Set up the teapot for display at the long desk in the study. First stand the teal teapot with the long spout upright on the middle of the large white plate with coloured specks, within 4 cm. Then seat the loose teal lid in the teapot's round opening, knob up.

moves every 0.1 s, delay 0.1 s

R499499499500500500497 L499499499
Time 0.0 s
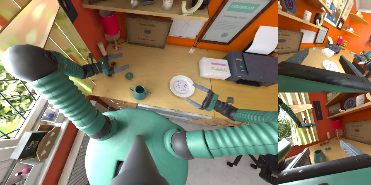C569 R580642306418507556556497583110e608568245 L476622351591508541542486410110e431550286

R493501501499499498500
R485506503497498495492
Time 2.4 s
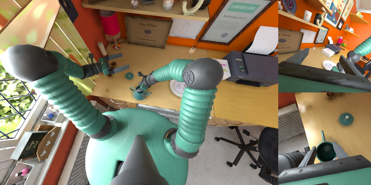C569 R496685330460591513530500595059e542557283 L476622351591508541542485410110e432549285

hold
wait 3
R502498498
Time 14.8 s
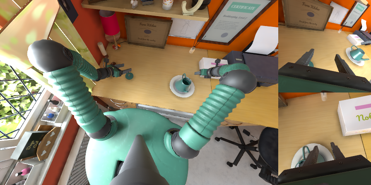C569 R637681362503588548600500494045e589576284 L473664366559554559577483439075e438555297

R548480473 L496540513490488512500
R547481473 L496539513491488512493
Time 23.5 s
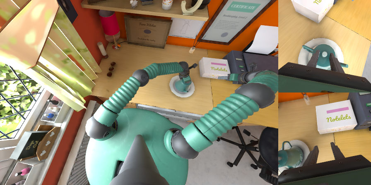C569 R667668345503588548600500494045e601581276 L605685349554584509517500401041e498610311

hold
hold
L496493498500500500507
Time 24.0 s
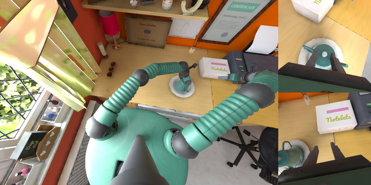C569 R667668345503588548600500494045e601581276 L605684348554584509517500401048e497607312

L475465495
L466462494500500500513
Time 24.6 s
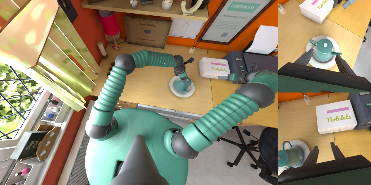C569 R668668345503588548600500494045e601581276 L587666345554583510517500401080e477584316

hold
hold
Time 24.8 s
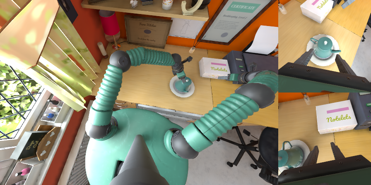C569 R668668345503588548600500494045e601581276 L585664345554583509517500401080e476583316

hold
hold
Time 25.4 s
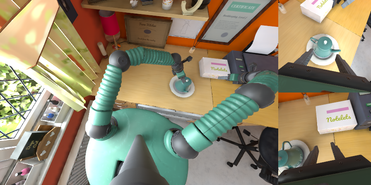C569 R668668345503588548600500494045e601581276 L585664345554584509517499401080e476583316

hold
hold
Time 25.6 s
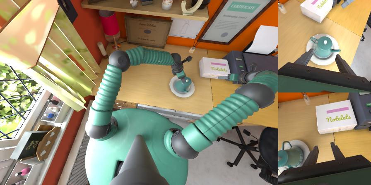C569 R668668345503588548600500494045e601581276 L585664345554584509516499401080e476583316

hold
hold
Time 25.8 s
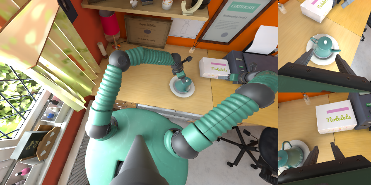C569 R668668345503588548600500494045e601581276 L585664345554584509516499401080e476583316

done
